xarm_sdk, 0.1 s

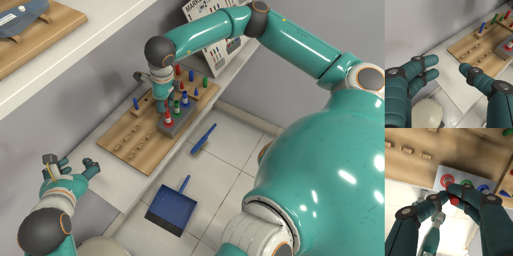R 499 68 150, 13 -5 -99, 50 -86 11, 0, tips 0 -7 145, 12 7 146, -12 12 147. L 474 372 223, 70 -43 -57, -54 -84 -2, 29, tips 0 24 145, 12 -23 146, -12 -22 146. Base. Camera 64 391 790, 40 -41 -82, -73 -69 -2
right.set_servo_cartesian([498.6, 68.2, 149.8, 173.6, -4.8, 30.6])
right.set_gripper_position(0)
right.move_thumb(0.0, -7.5, 145.0)
right.move_index(11.5, 6.7, 145.7)
right.move_middle(-11.5, 11.9, 146.6)
left.set_servo_cartesian([474.3, 371.8, 222.6, -178.4, -55.0, -33.9])
left.set_gripper_position(194)
left.move_thumb(0.0, 23.6, 145.3)
left.move_index(11.5, -22.6, 146.5)
left.move_middle(-11.5, -22.1, 146.2)
base.move(0.0, 0.0, 0.0)

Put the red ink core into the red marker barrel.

right.set_servo_cartesian([497.9, 68.9, 137.8, 173.6, -4.8, 30.6])
right.move_thumb(0.0, -4.7, 143.1)
right.move_index(11.5, 5.8, 145.1)
right.move_middle(-11.5, 8.3, 145.0)
left.set_servo_cartesian([474.4, 371.8, 222.5, -178.4, -55.0, -33.9])
left.set_gripper_position(196)
left.move_thumb(0.0, 23.5, 145.4)
left.move_index(11.5, -23.4, 146.4)
left.move_middle(-11.5, -22.2, 146.2)
